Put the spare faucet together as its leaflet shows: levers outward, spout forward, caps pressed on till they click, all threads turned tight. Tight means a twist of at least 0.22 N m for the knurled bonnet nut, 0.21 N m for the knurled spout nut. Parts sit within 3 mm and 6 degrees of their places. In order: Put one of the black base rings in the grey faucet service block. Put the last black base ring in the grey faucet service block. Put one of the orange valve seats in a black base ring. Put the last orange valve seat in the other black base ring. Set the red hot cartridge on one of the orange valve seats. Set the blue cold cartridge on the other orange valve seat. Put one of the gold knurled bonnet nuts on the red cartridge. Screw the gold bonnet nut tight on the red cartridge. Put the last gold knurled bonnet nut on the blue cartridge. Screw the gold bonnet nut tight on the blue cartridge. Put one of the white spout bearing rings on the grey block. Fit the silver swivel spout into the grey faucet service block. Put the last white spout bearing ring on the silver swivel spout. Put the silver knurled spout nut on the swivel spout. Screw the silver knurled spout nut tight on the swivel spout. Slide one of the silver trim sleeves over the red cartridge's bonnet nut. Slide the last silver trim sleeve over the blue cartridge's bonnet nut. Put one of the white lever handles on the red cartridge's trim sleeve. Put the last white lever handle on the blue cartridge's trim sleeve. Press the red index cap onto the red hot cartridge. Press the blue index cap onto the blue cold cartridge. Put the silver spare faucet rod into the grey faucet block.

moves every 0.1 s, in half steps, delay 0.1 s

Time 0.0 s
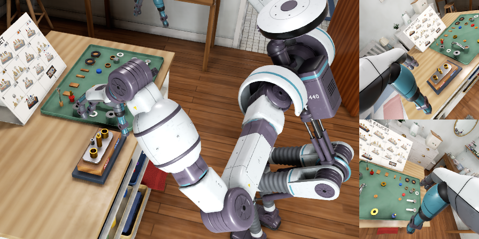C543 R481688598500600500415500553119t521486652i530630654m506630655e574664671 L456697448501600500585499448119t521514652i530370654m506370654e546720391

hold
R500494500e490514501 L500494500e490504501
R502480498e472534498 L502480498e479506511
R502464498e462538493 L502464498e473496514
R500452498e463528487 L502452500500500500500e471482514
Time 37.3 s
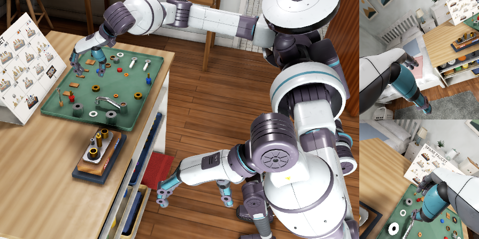C543 R427711538499600500403499522056t521520653i533596654m509596654e510695627 L520677369500600501600500495119t521514652i530370654m506370654e613712363

R480502621502544498500e517490545
R480504621502544500500e519494545
R480508621502544500500e515500537
R478510621502544500500e516494535
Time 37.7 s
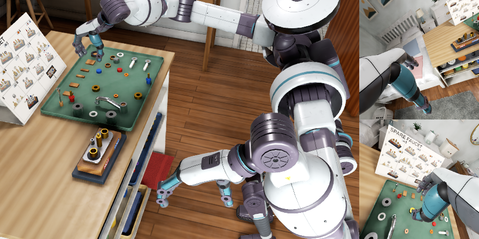C543 R423711564499600500415500553056t521520653i533596654m509596654e514694637 L520677369500600501600500495119t521514652i530370654m506370654e613712363

R478516621502544500500e519478539
R480518621502544500500e523458544
R480520621500544500500e523466540
R480524619500544500500e518492529
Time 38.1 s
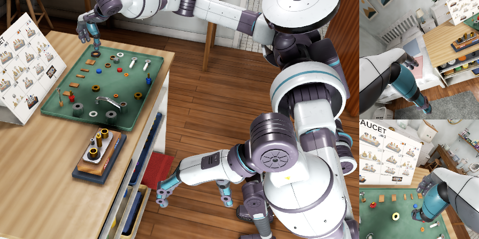C543 R419715590500600500437500577056t521520653i533596654m509596654e519689646 L520678369500600501600500495119t521514652i530370654m506370654e613712363

R480528617502542500500e513506521
R480538615502542500500e505516512
R480544615502542500500e505520510
R480550611502540500500e504522506
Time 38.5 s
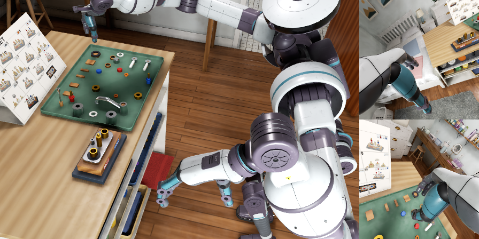C543 R415721615500600500465500594056t521520653i533596654m509596654e521691649 L520677369500600501600500495119t521514652i530370654m506370654e613712363

R483560607502538500500e502522504
R483570599502536500500e498526498
R486580585502530500500e496532496
R487582565502524502500
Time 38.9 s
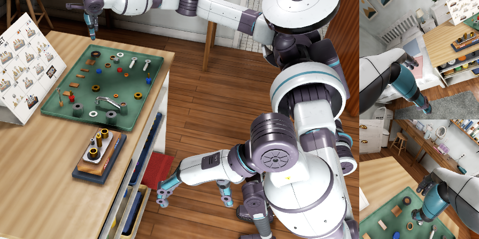C543 R411734638500600500492500600056t521520653i533596654m509596654e520696649 L520677369500600501600500495119t521514652i530370654m506370654e613712363

R491578543502516502500
R496570524500510500500
R497554508
R500538502
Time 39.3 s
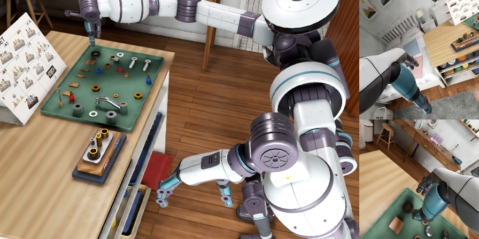C543 R410750647500600499503501600056t521520653i533596654m509596654e520704648 L520677369500600501600500495119t521514652i530370654m506370654e613712363

R500518500
hold
R500500500
hold
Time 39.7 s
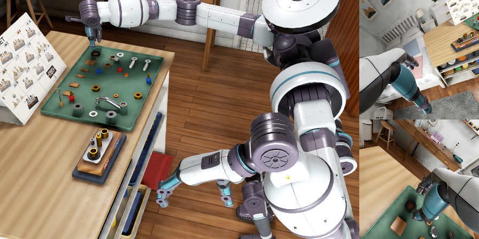C543 R410754647500600500503500600056t521520653i533596654m509596654e520705648 L520677369500600501600500495119t521514652i530370654m506370654e613712363

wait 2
R500502500
R500508500
R500512500500500502500
R498512500
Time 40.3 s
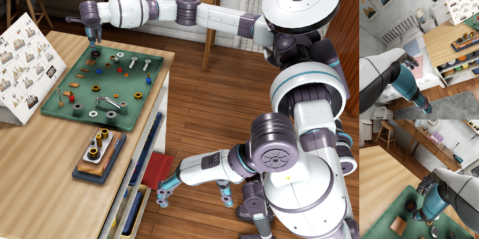C543 R410755647499600500503500600056t521520653i533596654m509596654e520706649 L520677369500600501600500495119t521514652i530370654m506370654e613712363

R500512500
R500512498
R500512498
R498512498
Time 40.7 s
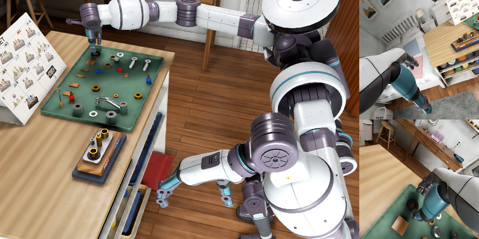C543 R410758647499600500503500600056t521520653i533596654m509596654e521707648 L520677369500600501600500495119t521514652i530370654m506370654e613712363

R500512500e496500498
R500512500e500498500
R500510500
R500512500
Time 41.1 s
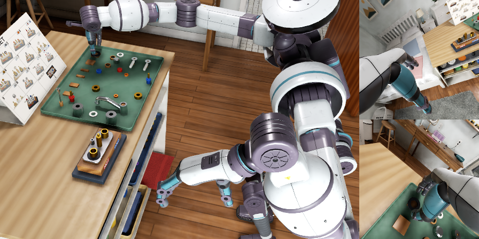C543 R409760647499600500503500600056t521520653i533596654m509596654e520708648 L520677369500600501600500495119t521514652i530370654m506370654e613712363

R498512500
R498512500
R500510500
R500510500
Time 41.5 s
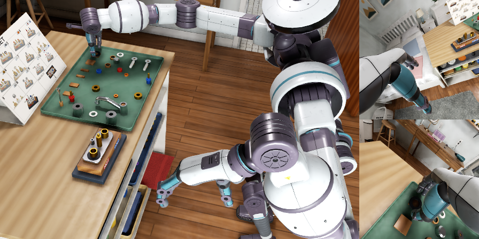C543 R409763647499600500503500600056t521520653i533596654m509596654e520709648 L520677369500600501600500495119t521514652i530370654m506370654e613712363

R500510500
R500512498
R500512500
R500512500
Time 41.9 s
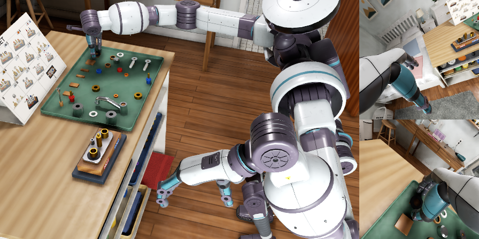C543 R409765647499600500503500600056t521520653i533596654m509596654e520710648 L520677369500600501600500495119t521514652i530370654m506370654e613712363

R500510500
R500508500
R500506500
hold
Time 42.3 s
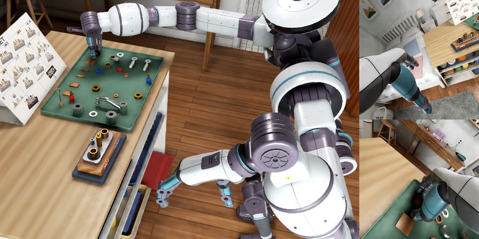C543 R409767647499600500503500600056t521520653i533596654m509596654e521711647 L520677369500600501600500495119t521514652i530370654m506370654e613712363

R500502500
R500502500
R500504500
R500504500
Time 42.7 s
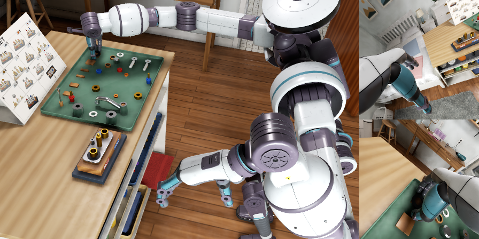C543 R409767647499600500503500600056t521520653i533596654m509596654e521711647 L520677369500600501600500495119t521514652i530370654m506370654e613712363

hold
R500500500
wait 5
R500500500498502500500t500502500i500498500m500498500
Rt500505500i500496500m500495500
hold
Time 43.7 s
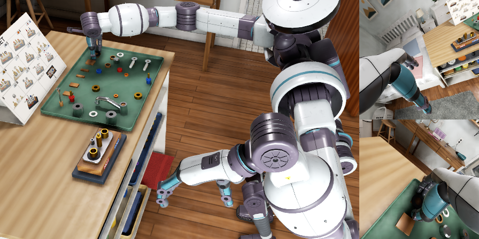C543 R409767647499600499504501600053t521521653i533594654m509595654e520711647 L520677369500600501600500495119t521514652i530370654m506370654e613712363

Rt500504500i500496500m500495500
Rt500503500i500496500m500495500
Rt500503500m500495500
Rt500503500i501497500m500495500
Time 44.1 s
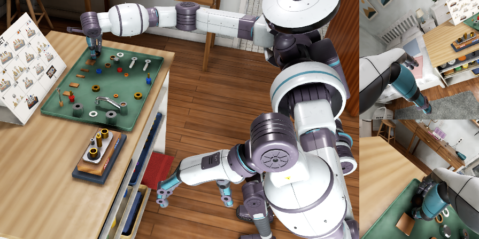C543 R409767647499600499504501600043t522526653i533589654m509588654e520711647 L520677369500600501600500495119t521514652i530370654m506370654e613712363

Rt500503500i501497500m500495500
Rt500499500i500497500m500501500
Rt500501500i500501500m500499500
Rt500505499i499500500m500498499
Rt500510499i499497500m500495499
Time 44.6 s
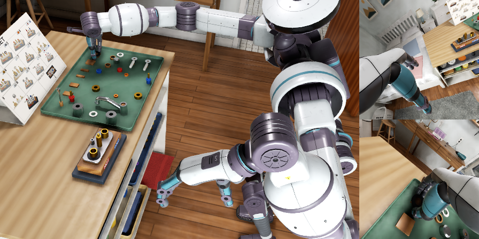C543 R409767647499600499504501600041t522526653i534588654m509587654e520711647 L520677369500600501600500495119t521514652i530370654m506370654e613712363

Rt500512498i499495499m500494498
R498502498t500510498
Rt500510498i500494499m499492498
hold
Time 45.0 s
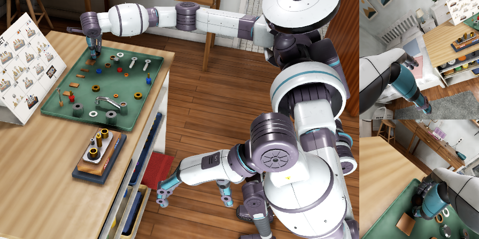C543 R409767646499600499504501600037t522529653i533588654m509586654e520711647 L520677369500600501600500495119t521514652i530370654m506370654e613712363

hold
R500490498
R500478496
R503464488500496498500
